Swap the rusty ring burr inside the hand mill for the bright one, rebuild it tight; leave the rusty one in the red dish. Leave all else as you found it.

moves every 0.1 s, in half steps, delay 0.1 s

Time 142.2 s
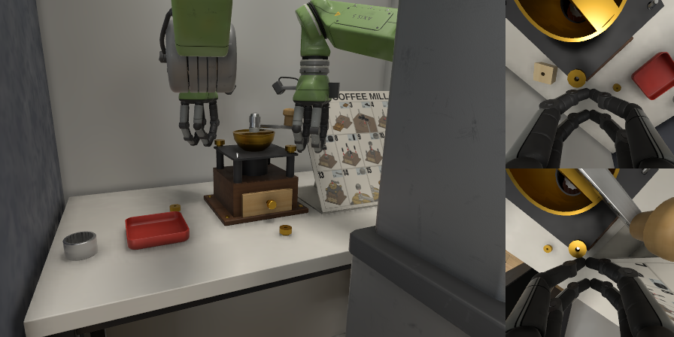C514 R531534428500600500542500591000t518489645i518500643m482506644r482495644e582481371 L470534453500600500461500408000t518504644i518494646m482495645r482505645e482490379

R467498447r500528483 L537494544
R475498483t500518490i500477485m500472483 L528496503i500530481m500529482r500470481
R497498524t500519490 L508498465t500487493i500525486m500524486r500476486
R518498551t500514493i500482490m500478488r500522488 L483498443t500494497i500515493m500515493r500485493
R529498564t500508496i500494496m500487494r500513494 L472502434t500502501i500505498m500504498r500496498
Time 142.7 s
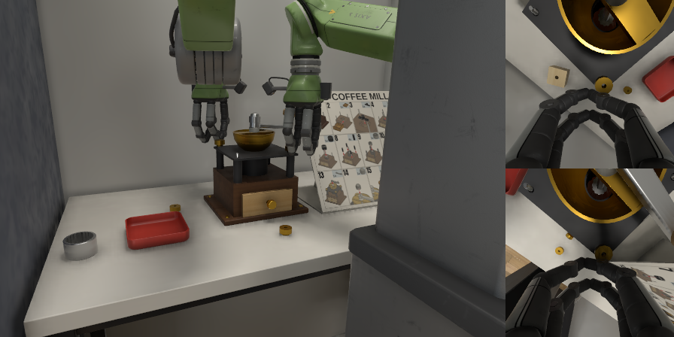C514 R528533426500600499542501591000t518486646i518495641m482505644r482495644e581481372 L473532453499600501461501408000t517501642i518492647m482495645r482505645e484490379

R527500563t500503499i500507503m500497499r500503499 L475508440t501505502i500505498m500503499r500497499
R520502533t500503499i500511504m500501500r500501500 L484508481t501496498i500517491m500516492r500484491
R508502486t501506498i500501500m500492496r500509496 L491504527t501486492i500527483m500527483r500473483
R488502443t501515493i500486491m500479488r500521488 L509500562t500483491i500530481m500530481r500470481
R471500428t500520490i500476485m500471482r500528482 L528496569t500483491
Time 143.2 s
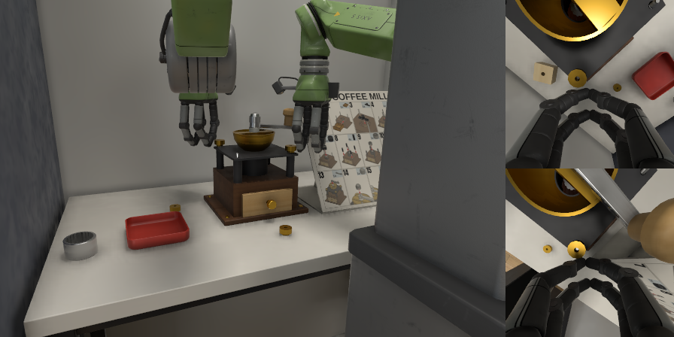C514 R531534428500600500542500591000t518489645i518501642m482506645r482495645e582481371 L470534453500600500461500408000t518503643i518494646m482495645r482505645e482490379

R467498447r500528482 L537494544
R474498484m500472483 L529496506i500531480
R497498524t500519490 L506500466t500488494i500525485m500524486r500476486
R518498551t500514493i500483490m500478488r500523487 L483500443t500495498i500516492m500514493r500485493
R529500564t500508496i500494497m500487494r500513493 L471502433t500503501i500506497m500504498r500495498
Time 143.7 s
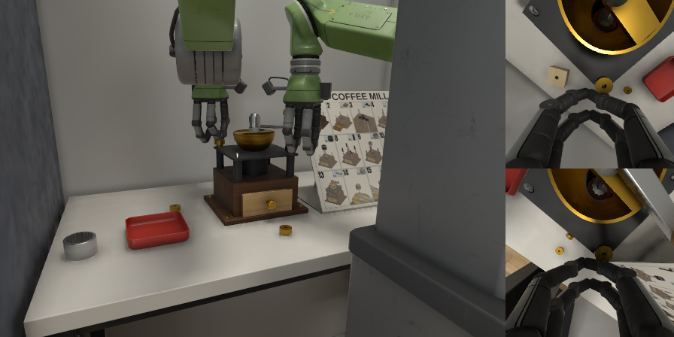C514 R528533426500600499542501591000t518486646i518494640m482505644r482495645e581481372 L473533453499600501461501408000t517500642i518491647m482495645r482505645e484490379

R528502562t500503499i500507503m500497499r500503499 L475508440t501507502i500505498m500501499r500498499
R521502534t500504499i500512505m500500499r500501500 L484508481t501501500i500512494m500510495r500490495
R509504489t501509497i500501500m500492496r500509496 L491504530t501489494i500523487m500522487r500478487
R487502448t501516493i500486492m500479489r500521488 L509500566t500482490i500530481m500530481r500470481
R472500431t500520490i500476485m500471483r500529482 L528498569
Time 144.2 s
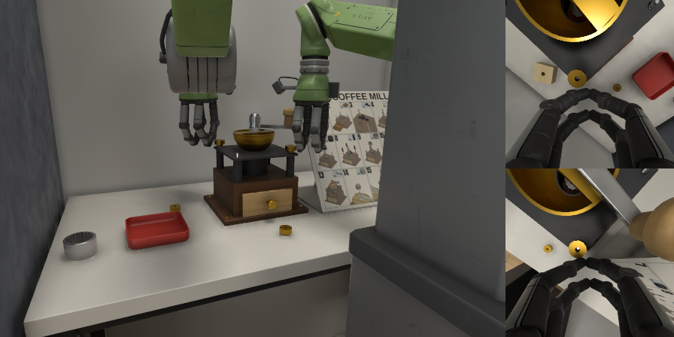C514 R531534428500600500542500591000t519489645i518501643m482506645r482495645e582481371 L470534453500600500461500408000t518504643i518494646m482495645r482505645e482490379

R466498449m500472483 L538494542t500483491i500530481m500529482
R475498483 L528496503t500483491
R498498522t500519490m500472483 L506498466t500487493i500525485m500524486r500476486
R518498551t500515493i500483490m500478488r500523487 L482498445t500494497i500515492m500514493r500485493
R528500566t500508496i500494497m500487494r500513493 L472502434t500502501i500505498m500504499r500496499
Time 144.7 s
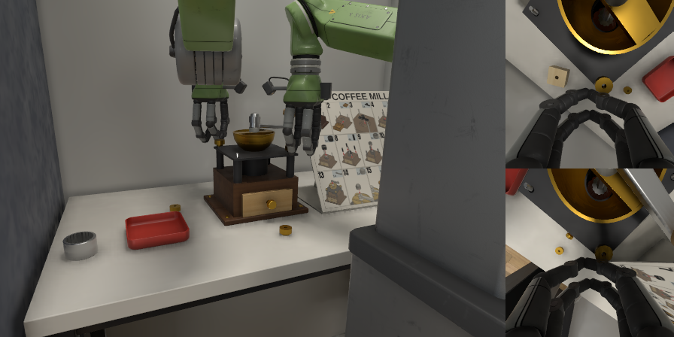C514 R528533426500600499542501591000t518486646i518494641m482505645r482495645e581481372 L473532454499600501461501408000t517500642i518491647m482495645r482505645e484490379

R527500563t500503499i500507503m500497499r500503499 L475508440t501507502i500505498m500502499r500498499
R519502530t500502499i500510504m500500499r500501500 L484510481t501501500i500512495m500510495r500490495
R507502485t501506498i500501500m500492496r500509496 L491504527t501489494i500523487m500522487r500478487
R488502443t501514493i500486491m500479488r500521488 L511500563t500482490i500530480m500530481r500470480
R476500429t500520489i500476484m500471482r500529481 L525498567i500529481r500470481
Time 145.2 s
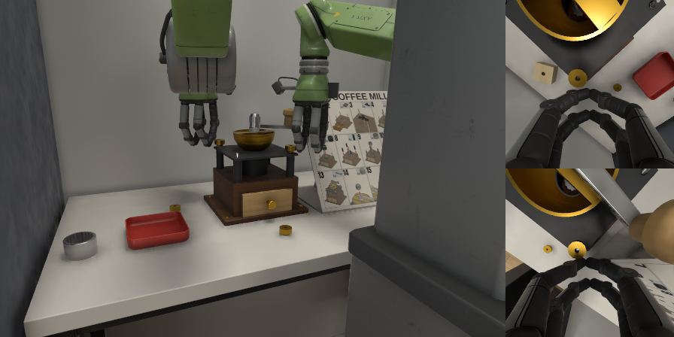C514 R530534428500600500542500591000t518489645i518501643m482506645r482495645e582481371 L470534453500600500461500408000t518504643i518494646m482495645r482505645e482490379

R483498447t500519490r500528482 L522494541t500483491i500530481m500529482
Rt500518491i500477486 Lt500483491
Rm500473483r500528482 Lt500487493i500525485m500523486r500476486
Rt500514493i500482490m500478488r500523487 Lt500494497i500515492m500514493r500485493
Rt500507497i500492496m500487494r500514493 Lt500501501i500505498m500504499r500495499
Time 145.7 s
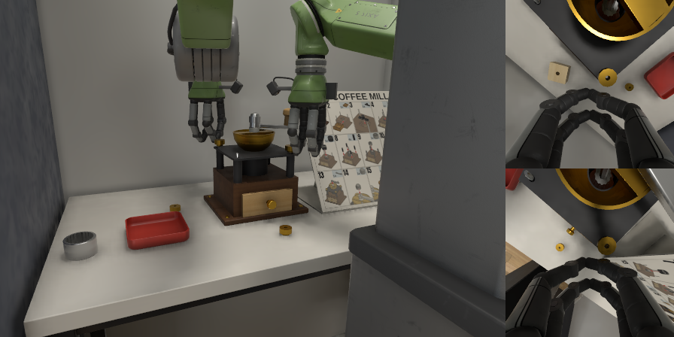C514 R528534422500600500543500591000t518490645i518500643m482505644r482495645e584481370 L473534458500600500461500408000t518504643i518494646m482495645r482506645e483488384

Rt500499500i500501501m500498499r500503499 Lt500503501i500502499m500501500r500498499
Rt500498501i500504502m500500499r500501500
R501498498t500499500m500500499r500501499
Rt500501499i500501500m500498499r500502498
Rt500510495i500488493m500485493r500514492
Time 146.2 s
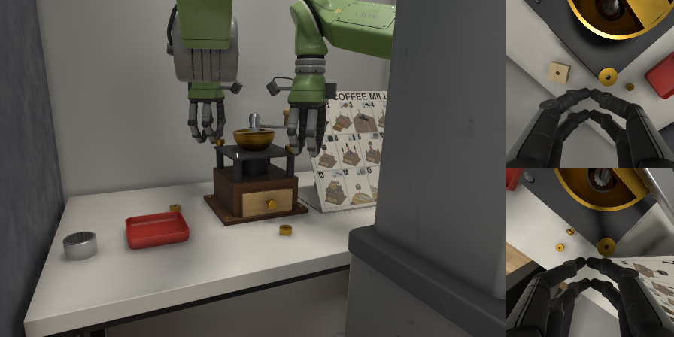C514 R528534422500600500543500591000t518488645i518503645m482507645r482494645e584481370 L473534458500600500461500408000t518507645i518493646m482494646r482507646e483488384

Rt500518491i500477485m500475485r500525484
R502500497t500517491i500477485m500475484r500526484
Rt500509496i500486493m500484491r500516491
Rt500502499i500496498m500494497r500506497 L502498497i500503499
R499498497t500496501i500504502m500502501r500498501 Lt500499500
hold
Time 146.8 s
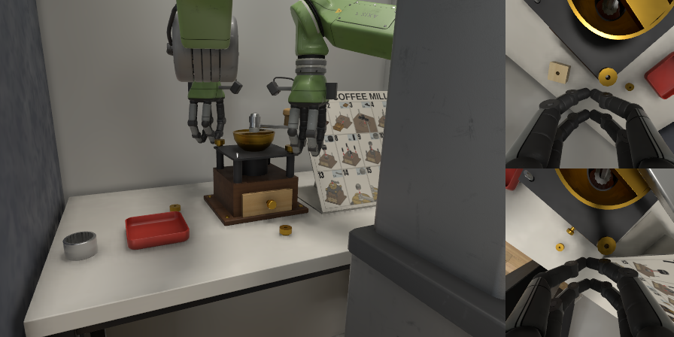C514 R528534422500600500542500591000t518489644i518501643m482506644r482494644e584481369 L473534458500600500461500408000t518507645i518493647m482494646r482507646e483488383

Rm500501500r500499500
Rt500506497i500492496m500492495r500509495
Rt500515493i500480488m500481488r500520488 Li500504498
Rt500519490i500475483m500475483r500525483 Lt500499500
Rt500511495i500485491m500484491r500516491
